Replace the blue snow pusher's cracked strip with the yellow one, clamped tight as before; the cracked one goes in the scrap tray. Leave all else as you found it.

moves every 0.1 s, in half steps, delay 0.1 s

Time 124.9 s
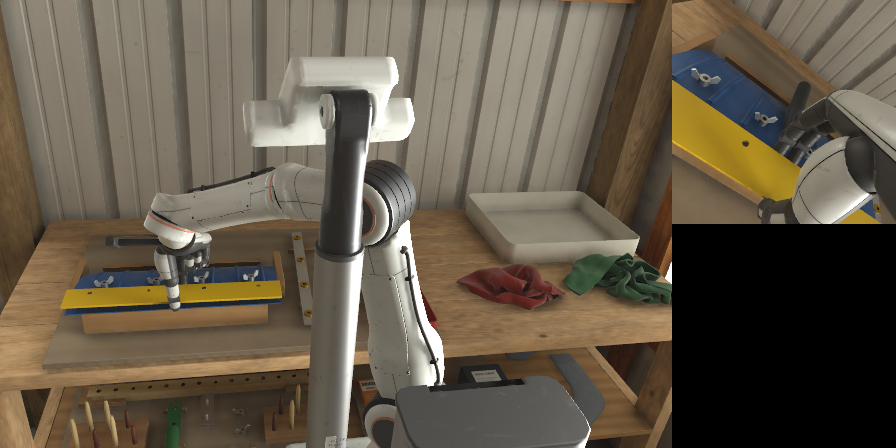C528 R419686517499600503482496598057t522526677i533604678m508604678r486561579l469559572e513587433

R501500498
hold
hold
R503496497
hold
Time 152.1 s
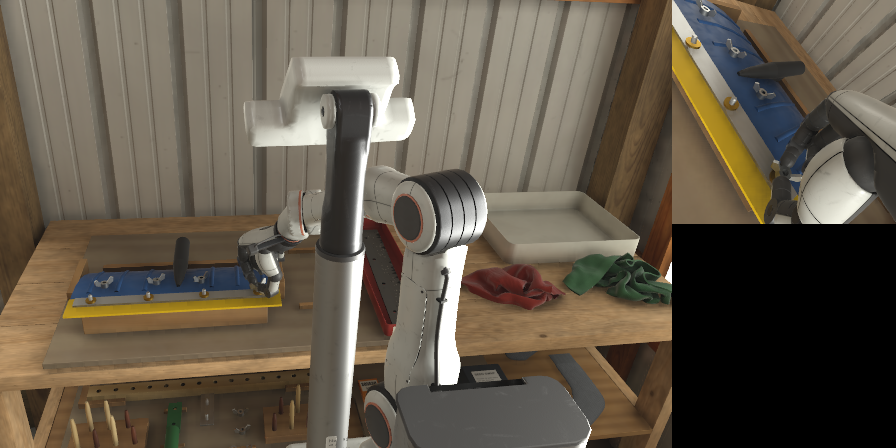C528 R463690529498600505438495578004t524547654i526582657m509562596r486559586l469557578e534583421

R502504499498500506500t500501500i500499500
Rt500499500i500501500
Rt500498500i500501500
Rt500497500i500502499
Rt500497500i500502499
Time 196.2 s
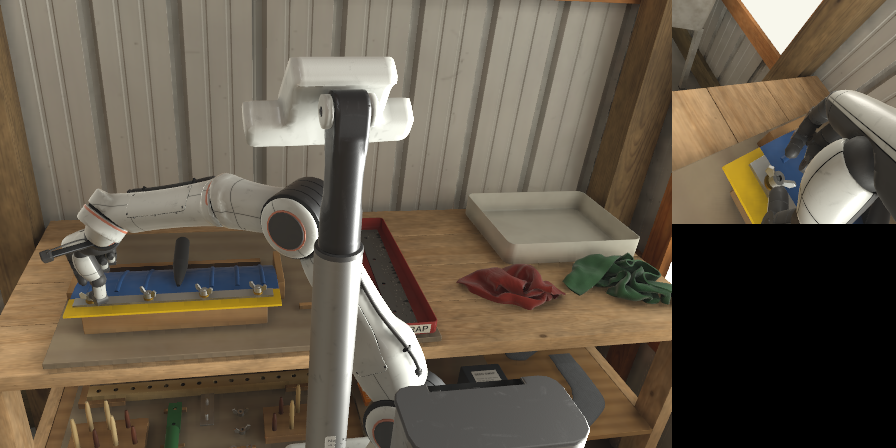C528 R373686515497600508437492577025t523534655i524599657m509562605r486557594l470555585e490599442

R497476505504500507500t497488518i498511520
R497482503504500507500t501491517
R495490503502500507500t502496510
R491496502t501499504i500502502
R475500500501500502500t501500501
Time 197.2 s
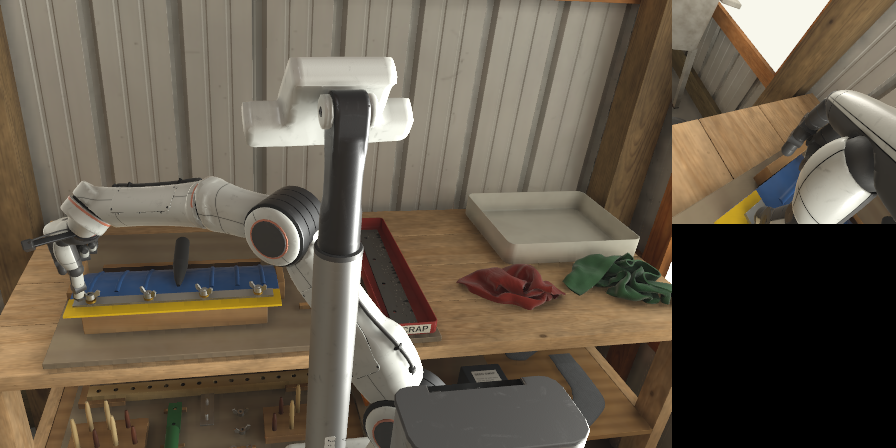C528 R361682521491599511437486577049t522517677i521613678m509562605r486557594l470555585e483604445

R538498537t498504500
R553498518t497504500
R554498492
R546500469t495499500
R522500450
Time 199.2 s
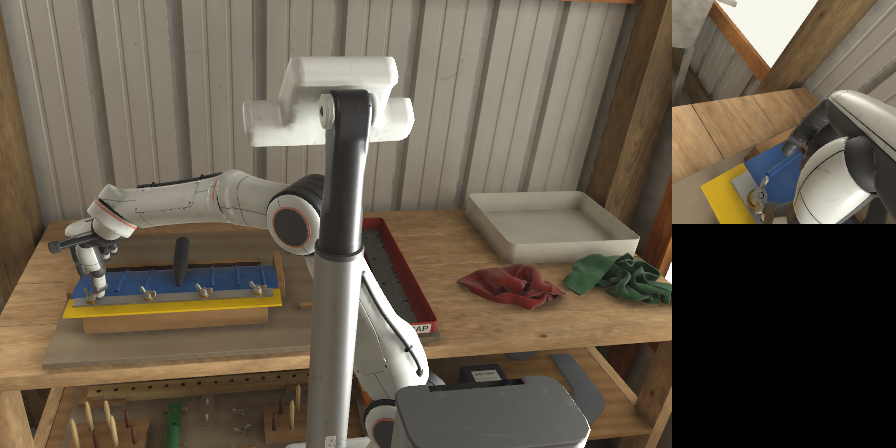C528 R371683519490599511437485576043t517523676i521613678m509562605r486557594l470555585e492598443

R452498495t503496500
R456498519t505498500
R475498541t505501500
R497498551t504504501
R524496548t502506501
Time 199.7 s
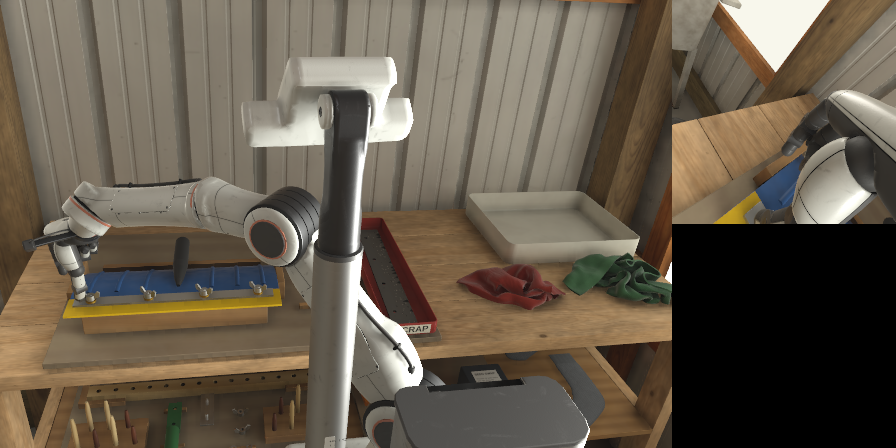C528 R361683522491599511437486576052t522514676i521613678m509562605r486557594l470555585e483604446

R545496533t499506500
R556498507t496505500
R554500485t494502499
R536500483t493498500
Rt494495500
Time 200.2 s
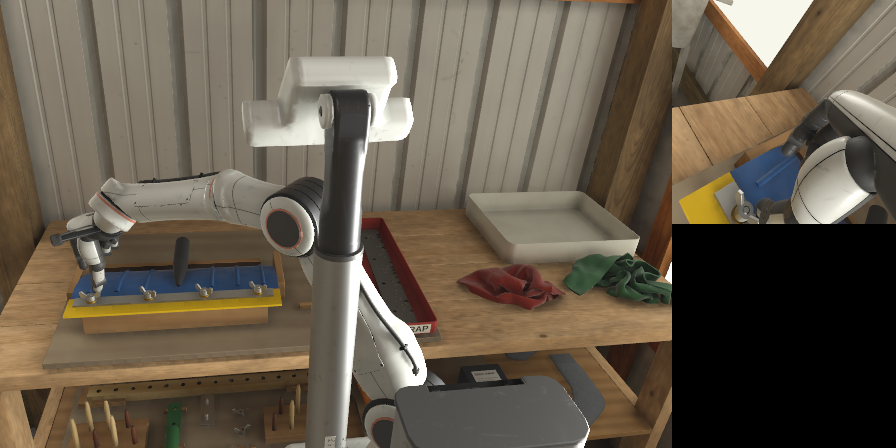C528 R372683526490599511438485577041t522525676i521613678m509562605r486557594l470555585e489600446

R503500497t497495500
Rt499495500
R503496495t501496500
R505496474t502496500
R500496452t503497500
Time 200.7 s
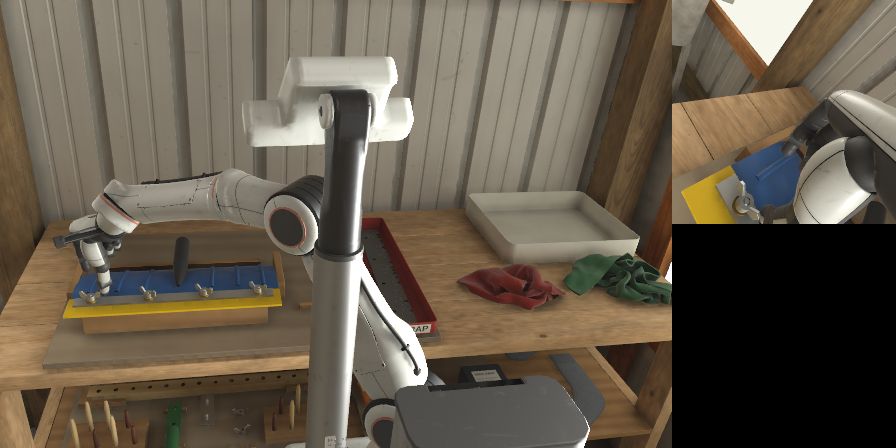C528 R372683525490599511437485576045t518521676i521613678m509562605r486557594l470555585e491599446

R482496450t503497500
R464498464t503498500
R453498490t504499501
R453498512
R470498535t504502501
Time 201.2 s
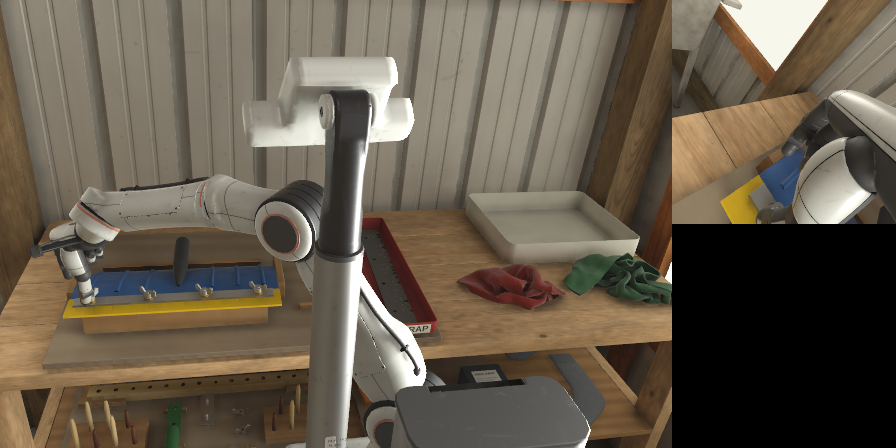C528 R363683517491599511437486576051t521515677i521613678m509562605r486557594l470555585e485602444

R490498547t503504500
R501496533t501506500
R503496511t499508499
Rt496509499
Rt495510499
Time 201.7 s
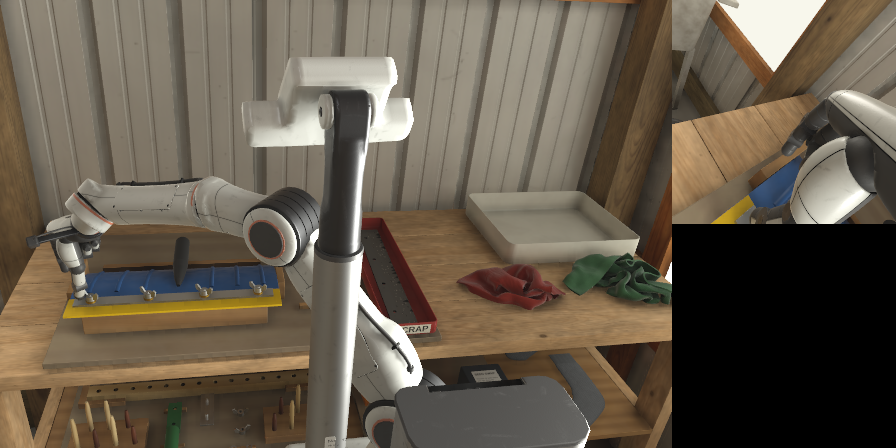C528 R361683523490599510437486577052t526515677i521613678m509562605r486557594l470555585e483605447

Rt494510499
Rt493510499
Rt493510499
Rt493510499
Rt492510499
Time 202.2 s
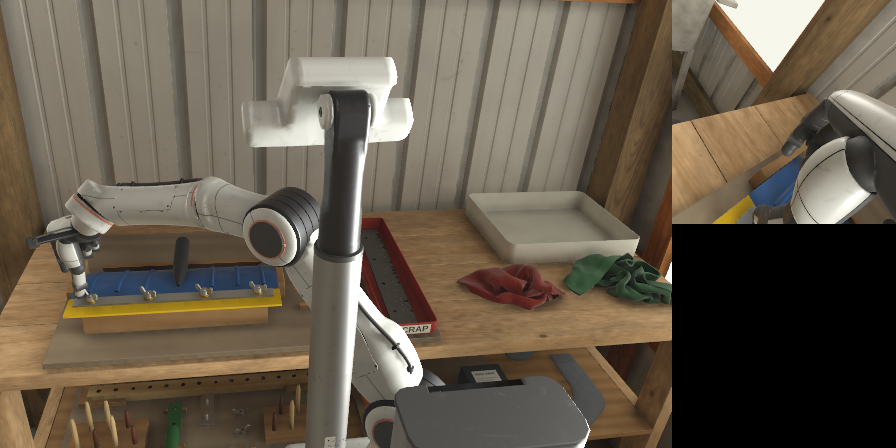C528 R361683523490599510438486577048t524518676i521613678m509562605r486557594l470555585e483605447

Rt492510499
Rt492510499
hold
R505496505t492509499
hold
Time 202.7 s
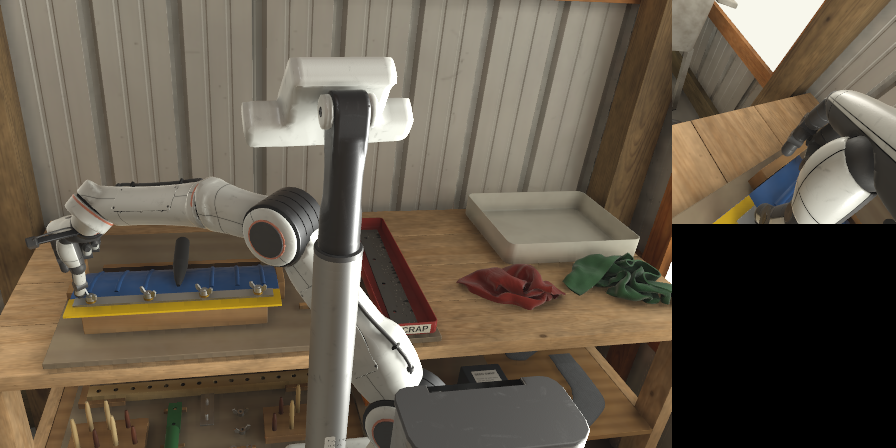C528 R361683523490599510438486577046t523520677i521613678m509562605r486557594l470555585e483605447

Rt492509499
hold
R504496501
R504496486
R501490471t493507499
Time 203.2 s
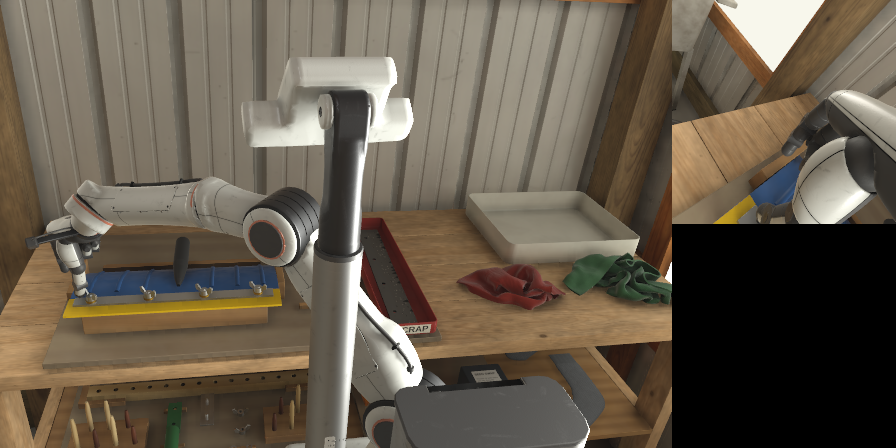C528 R361683523490599510438486577044t521522677i521613678m509562605r486557594l470555585e483605447

R504470470t495504499
R509450475499498498500t499496500i500504500
R525432476491500494500t505485501i500509500
R544426474485500488500t506479501i500514500
R568434477485498488500t505478501i500516500
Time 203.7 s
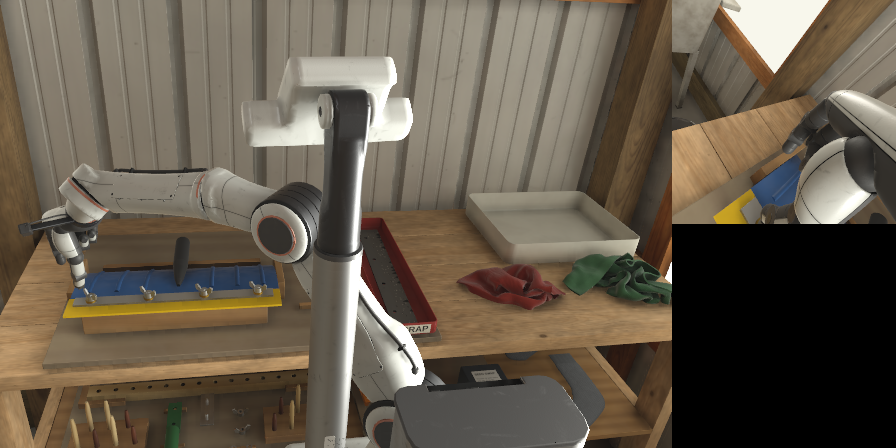C528 R366670515494600506437492577056t519514677i521622678m509562605r486557594l470555585e488600443

R585452483488496491500t502480500i500517500
R598470491493494494500t501481499i500517499
R602480496497494497500t500484498i500515498
R604488497499494498500
R604490497499494498500
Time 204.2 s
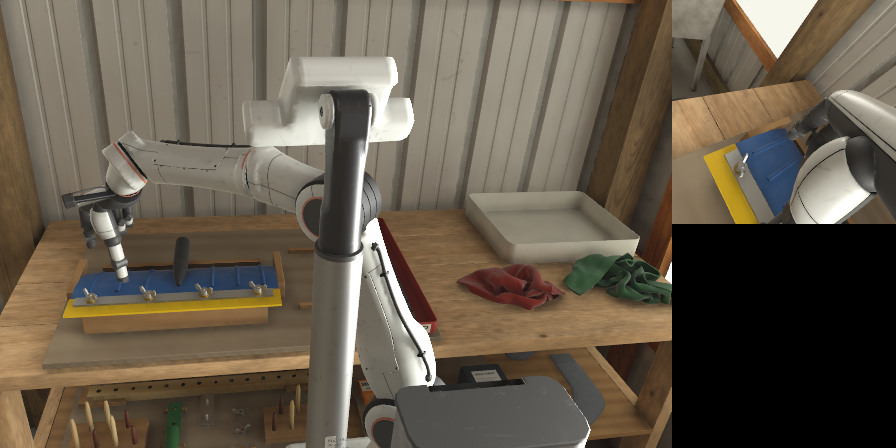C528 R391662512498600501433498574098t521485675i521648676m509562605r486557594l470555585e507589437

R604490497499494498500
R604490499499494498500
R604490499499494498500
R604490499499494498500
R604490499499494498500
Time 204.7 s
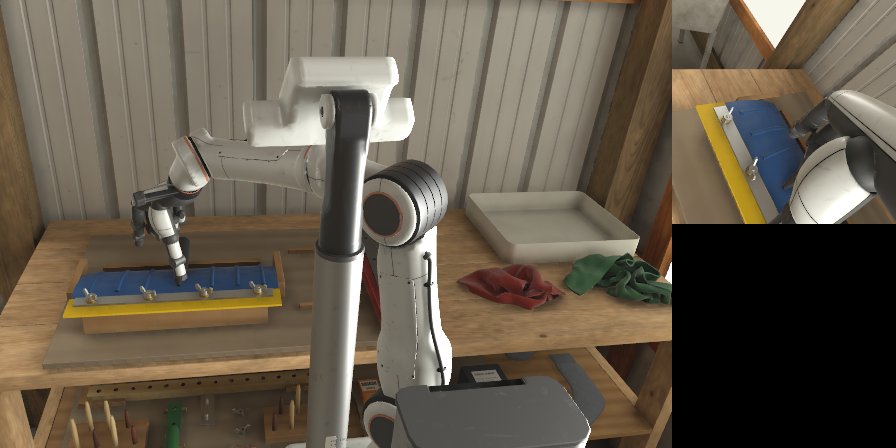C528 R416660512498600501429498571100t521484675i521649676m509562605r486557594l470555585e523584429

R604490499499496498500
R604490499499496498500
R602490498499494498500
R604492497499494498500
R604492499499494498500
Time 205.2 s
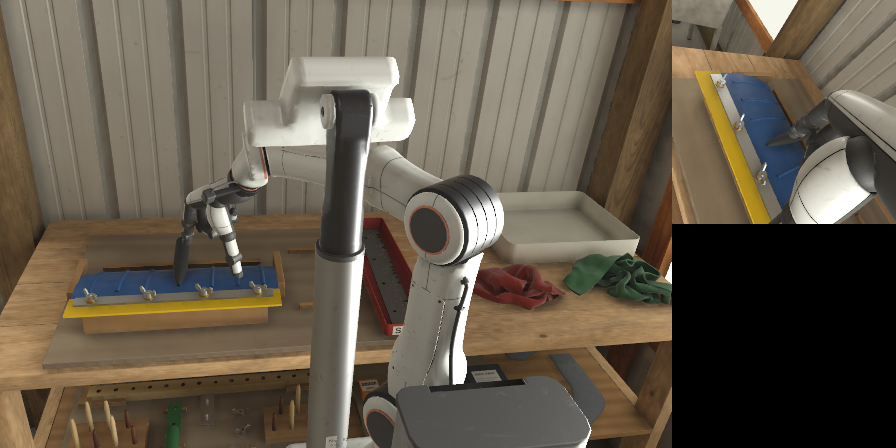C528 R443657512498600501426498567100t521484675i521649676m509562605r486557594l470555585e538583416

R602490498499494498500
R602490498499494498500
R604490499499496498500
R596492499499496498500
R558496499
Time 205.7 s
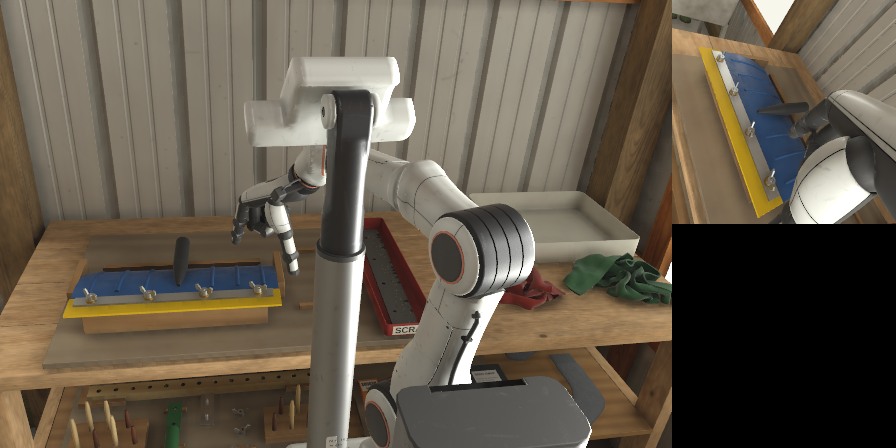C528 R470654511497600501422497563100t521484675i521649676m509562605r486557594l470555585e544586401

hold
hold
hold
R502500501499500498500
hold
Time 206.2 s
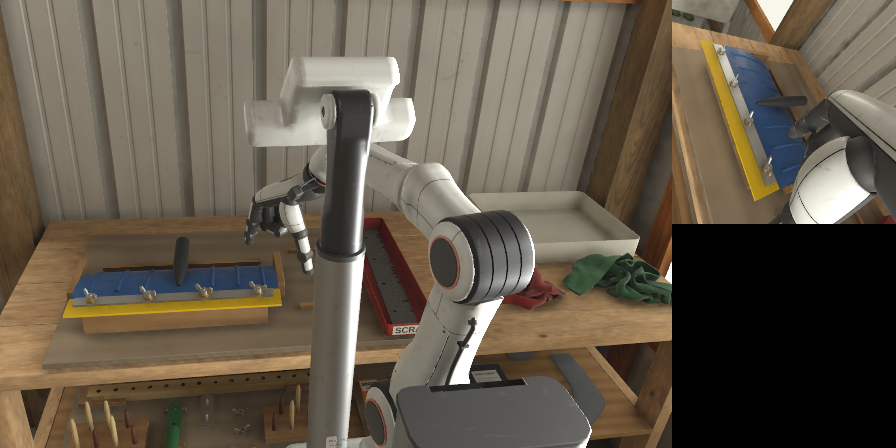C528 R475654511498600500422498562100t521484675i521649676m509562605r486557594l470555585e543586399

hold
hold
hold
hold
hold
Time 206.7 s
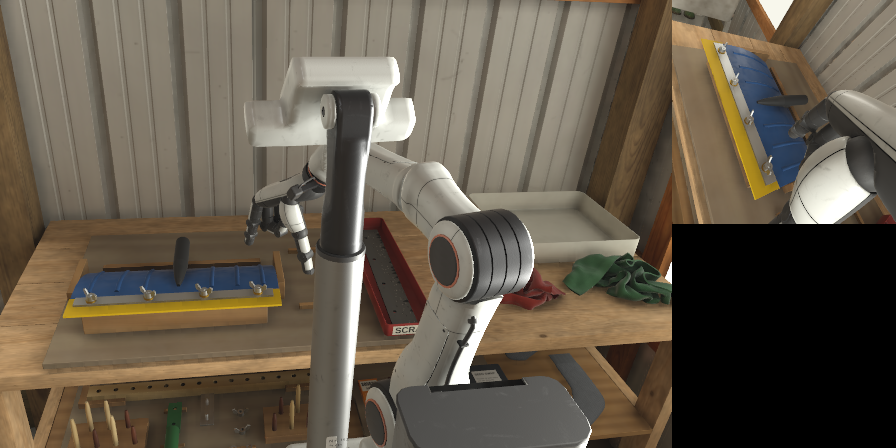C528 R475654511499600500422499562100t521484675i521649676m509562605r486557594l470555585e543586399

hold
hold
hold
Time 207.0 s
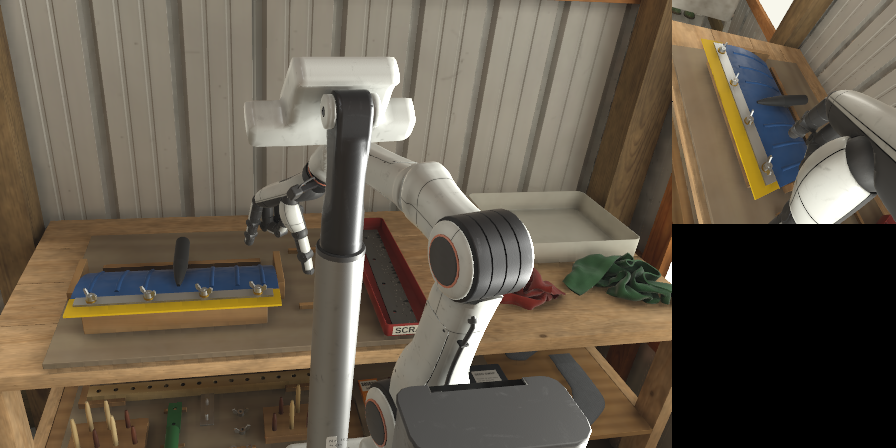C528 R475654511499600500422499562100t521484675i521649676m509562605r486557594l470555585e543586399

hold
hold
hold
hold
hold
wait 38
done
